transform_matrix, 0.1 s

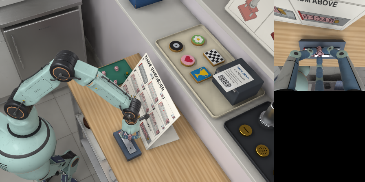R 194 -481 79, 0 0 -100, -85 -53 0, 19, tips 0 -17 146, 15 8 146, -16 9 146. Base. Camera -484 -876 1544, 51 29 -81, 54 -84 5
matrix: 0.529 -0.848 0.001 0.194 -0.848 -0.529 0.004 -0.481 -0.003 -0.003 -1.000 0.079; gripper: 0.019; thumb: 0.000 -0.017 0.146; index: 0.015 0.008 0.146; middle: -0.016 0.009 0.146
base: 0.000 0.000 0.000

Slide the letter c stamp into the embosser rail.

matrix: 0.188 -0.982 0.000 0.159 -0.982 -0.188 -0.005 -0.522 0.004 0.001 -1.000 0.074; gripper: 0.005; thumb: 0.000 -0.015 0.145; index: 0.013 0.008 0.145; middle: -0.013 0.007 0.145
